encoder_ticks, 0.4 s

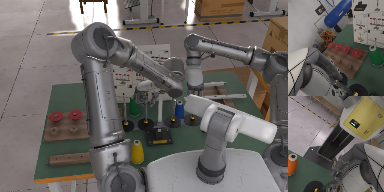R joints 94 47 -71 90 138 -105 -101, 555 -116 222, 0 0 -100, -99 14 0, 17, tips 16 34 134, 26 67 135, 7 67 136, -11 43 71. L joints 132 38 -116 122 104 -81 157, 552 94 224, 1 0 -100, -44 -90 -1, 17, tips 16 -34 134, 26 -67 135, 7 -67 135, -11 -43 71. Torso joints 560. Base. Camera -358 210 1028, 76 -9 -64, -12 -99 -1
3118,2577,1236,3073,3617,857,894,17,16,34,134,26,67,135,7,67,136,-11,43,71,3551,2484,733,3440,3230,1124,3829,17,16,-34,134,26,-67,135,7,-67,135,-11,-43,71,560,0,0,2048

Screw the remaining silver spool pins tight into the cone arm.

3118,2581,1235,3072,3621,868,919,3,17,41,134,26,59,135,7,59,135,-11,44,71,3549,2490,733,3446,3213,1129,3804,3,17,-41,134,26,-59,135,7,-59,135,-11,-44,72,560,0,0,2048
